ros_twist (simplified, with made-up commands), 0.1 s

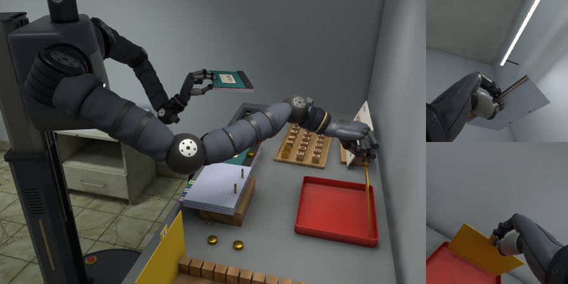R 807 -248 951, 44 -19 -88, 82 -30 48, 0, tips 16 44 123, 24 54 125, 6 54 125, -10 43 56, -22 42 51. L 463 280 1007, 99 9 13, 13 0 -99, 8, tips 14 -30 124, 24 -53 125, 6 -54 125, -10 -43 56, -22 -42 51. Base. Camera 353 -1067 1433, 7 89 -45, 100 -9 -2

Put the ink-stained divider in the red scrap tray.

right_twist: {linear: {x: 0.015, y: -0.007, z: -0.046}, angular: {x: 0.00, y: 0.00, z: 0.00}}
right_gripper: {position: 0.000}
right_thumb: {thumb_x: 0.000, thumb_y: 0.000, thumb_z: 0.000}
right_index: {index_x: 0.000, index_y: 0.000, index_z: 0.000}
right_middle: {middle_x: 0.000, middle_y: 0.000, middle_z: 0.000}
right_ring: {ring_x: 0.000, ring_y: 0.000, ring_z: 0.000}
right_little: {little_x: 0.000, little_y: 0.000, little_z: 0.000}
left_twist: {linear: {x: 0.000, y: 0.000, z: 0.000}, angular: {x: 0.00, y: 0.00, z: 0.00}}
left_gripper: {position: 0.000}
left_thumb: {thumb_x: 0.000, thumb_y: 0.000, thumb_z: 0.000}
left_index: {index_x: 0.000, index_y: 0.000, index_z: 0.000}
left_middle: {middle_x: 0.000, middle_y: 0.000, middle_z: 0.000}
left_ring: {ring_x: 0.000, ring_y: 0.000, ring_z: 0.000}
left_little: {little_x: 0.000, little_y: 0.000, little_z: 0.000}
cmd_vel: {linear: {x: 0.000, y: 0.000}, angular: {z: 0.00}}
